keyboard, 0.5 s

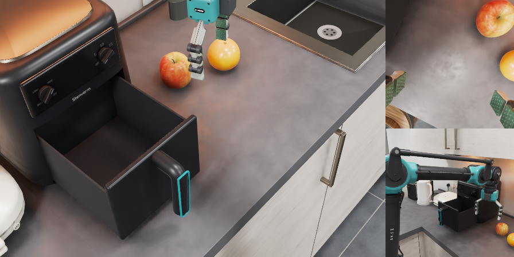R 3 661 794, 0 100 -1, 39 1 92, 116. Camera 819, -3 74 68, 100 5 0

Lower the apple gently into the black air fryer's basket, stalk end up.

> a40 f47 w63
